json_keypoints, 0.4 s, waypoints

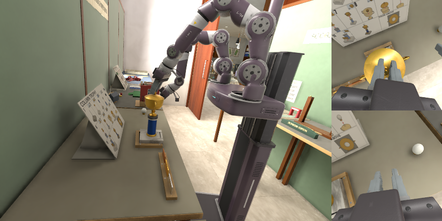R 459 -234 157, 65 -7 -75, -11 -99 0, 24. L 458 20 293, 39 -17 -90, -39 -92 0, 15. Base. Camera 389 858 484, -1 -94 -33, -99 -3 11
{"right": {"points": [380.6, -225.9, 247.2, 461.4, -212.1, 156.8, 456.7, -256.2, 156.7]}, "left": {"points": [411.2, 40.3, 401.8, 451.4, 4.2, 293.3, 465.1, 36.2, 293.3]}, "base": [0.0, 0.0, 0.000]}

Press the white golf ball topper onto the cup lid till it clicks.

{"right": {"points": [380.4, -225.5, 247.4, 461.2, -211.8, 156.9, 456.5, -255.8, 156.9]}, "left": {"points": [411.1, 40.0, 401.5, 446.9, -6.6, 292.9, 469.5, 46.7, 292.9]}}
